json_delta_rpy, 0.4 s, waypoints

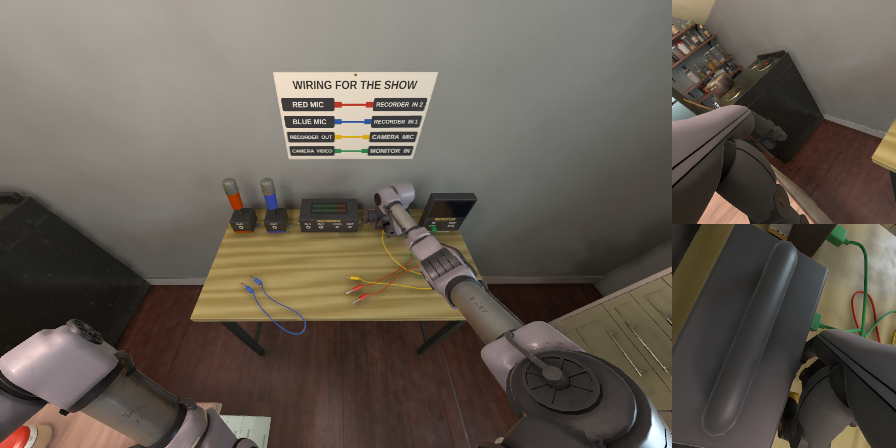R 500 -622 42, 52 33 -78, -70 -35 -62, 0, tips 11 39 106, 22 55 109, 5 45 63, -12 43 55, -28 40 51. L 584 206 309, 9 -4 -100, -93 -36 -7, 96, tips 15 12 123, 26 -105 124, 5 -106 125, -16 -106 122, -40 -102 103. Base. Head -46 49. Camera 213 -55 779, 46 -47 -75, -72 -70 0

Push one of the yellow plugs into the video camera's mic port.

{"right": {"position": {"x": 11.6, "y": -9.0, "z": 7.2}, "rotation": {"roll": -0.5, "pitch": -0.6, "yaw": 0.2}, "thumb": {"thumb_x": 8.0, "thumb_y": 19.7, "thumb_z": -11.8}, "index": {"index_x": -2.0, "index_y": -22.0, "index_z": -16.0}, "middle": {"middle_x": 0.0, "middle_y": 0.0, "middle_z": -0.1}, "ring": {"ring_x": 0.2, "ring_y": -0.8, "ring_z": 0.7}, "little": {"little_x": 0.4, "little_y": -0.7, "little_z": 0.7}}, "left": {"position": {"x": 2.3, "y": -1.7, "z": 1.0}, "rotation": {"roll": -0.1, "pitch": -0.1, "yaw": 0.0}}, "base": {"forward": -0.1, "left": -0.2, "turn_left": 0.0}}
